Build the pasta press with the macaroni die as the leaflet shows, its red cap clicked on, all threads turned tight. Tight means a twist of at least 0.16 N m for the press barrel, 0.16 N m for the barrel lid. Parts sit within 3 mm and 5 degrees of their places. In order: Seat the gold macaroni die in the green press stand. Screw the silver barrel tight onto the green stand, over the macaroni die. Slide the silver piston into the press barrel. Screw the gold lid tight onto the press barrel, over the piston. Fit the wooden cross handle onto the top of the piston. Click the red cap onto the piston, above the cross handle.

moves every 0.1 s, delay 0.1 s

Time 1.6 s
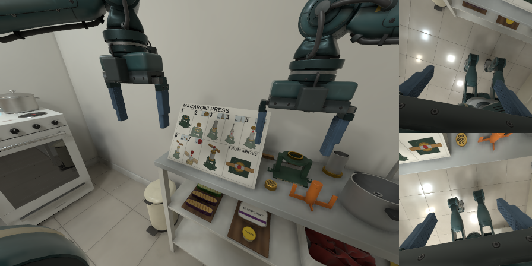C524 R543534312500600500592500461110e588491249 L465523321499600500592501461110e402489288 E523524

B535480580
B534481579
B533481576
B532482573
B530483570
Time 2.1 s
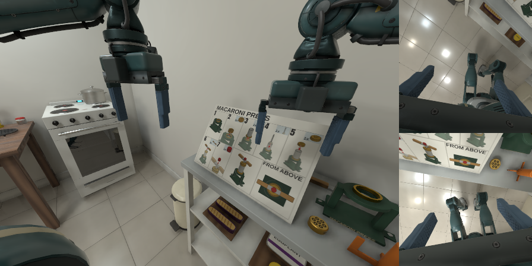C524 R543534312500600500592500461110e588491250 L465523321499600500592501461110e402489288 E523524

B528483565
B526484560
B523486553
B520488546
B516490539
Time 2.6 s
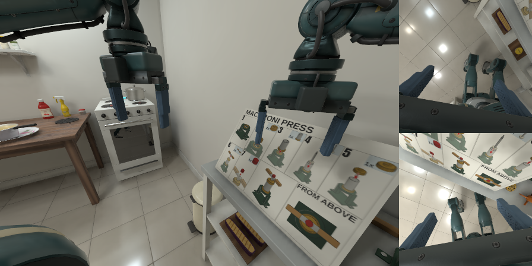C524 R543534312500600500592500461110e589491253 L465523321499600500592501461110e402489287 E523524

B513492532
B510494523
B506496514
B502498506
hold
